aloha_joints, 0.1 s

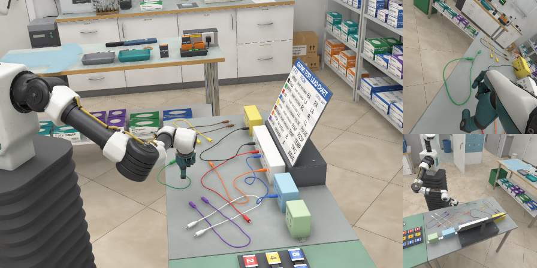R joints -20 62 108 70 -43 -17, 371 -412 65, -2 3 -100, 89 46 0, 33, tips 15 14 110, 15 80 110, 6 44 74, -10 40 66, -21 39 60. Torso joints 451. Base. Camera -974 -1110 969, 82 37 -44, 38 -92 -6
[-0.350, 1.087, 1.882, 1.224, -0.757, -0.298, 0.34, 0.015, 0.014, 0.110, 0.015, 0.080, 0.110, 0.006, 0.044, 0.074, -0.010, 0.040, 0.066, -0.021, 0.039, 0.060, 0.451, 0.000, 0.000, 0.000]

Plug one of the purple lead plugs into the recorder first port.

[-0.367, 1.120, 1.898, 1.238, -0.738, -0.276, 0.34, 0.015, 0.013, 0.110, 0.015, 0.080, 0.110, 0.006, 0.044, 0.074, -0.010, 0.040, 0.066, -0.021, 0.039, 0.060, 0.451, 0.000, 0.000, 0.000]
